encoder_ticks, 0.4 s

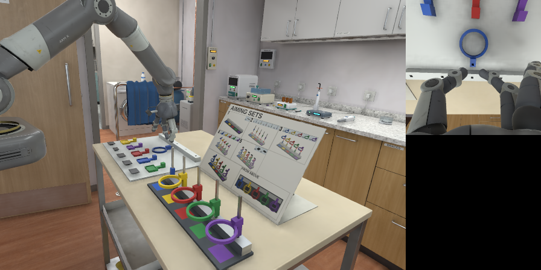R joints 6 45 13 88 -27 50 -76, 704 27 74, 11 0 -99, 26 96 3, 25, tips 0 -25 175, 30 119 162, 0 23 178, -30 125 157. Torso joints 785. Base. Camera -36 -833 431, 72 63 -29, 67 -74 5
2120,2555,2194,3050,1742,2615,1189,25,0,-25,175,30,119,162,0,23,178,-30,125,157,785,0,0,2048

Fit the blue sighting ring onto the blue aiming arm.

2118,2571,2191,3051,1743,2596,1197,25,0,-25,175,30,124,156,0,23,178,-30,125,157,785,0,0,2048
